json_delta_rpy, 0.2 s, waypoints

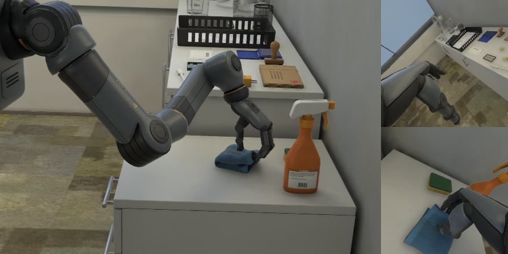R 395 -611 47, 3 14 -99, -24 -96 -14, 36, tips 17 21 124, 26 73 125, 6 73 124, -15 71 121. L 600 -89 500, 0 0 -100, -100 0 0, 96, tips 17 13 122, 29 -106 123, 6 -107 125, -18 -107 121. Camera -1107 -694 654, 93 15 -35, 17 -99 3

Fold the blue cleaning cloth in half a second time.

{"right": {"position": {"x": -1.9, "y": -1.2, "z": 17.8}, "thumb": {"thumb_x": -0.2, "thumb_y": -0.5, "thumb_z": -0.2}, "index": {"index_x": 0.0, "index_y": -1.0, "index_z": 0.0}, "middle": {"middle_x": 0.0, "middle_y": 1.0, "middle_z": 0.3}, "ring": {"ring_x": -0.4, "ring_y": 1.4, "ring_z": -0.5}}, "left": {"position": {"x": -0.1, "y": 0.1, "z": 0.0}}}
